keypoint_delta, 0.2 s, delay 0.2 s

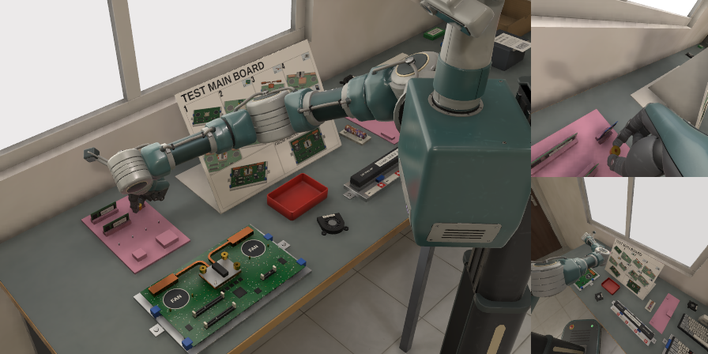R -295 952 1087, -25 96 7, 37 3 93, 3, tips 15 34 125, 16 58 126, 6 44 64, -10 42 57, -22 41 52. Base. Camera 1802, 0 63 78, 100 0 0

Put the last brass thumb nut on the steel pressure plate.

R536471465504501494487498488t501513496i502489496m500500499r500501499l500500500 B500500500
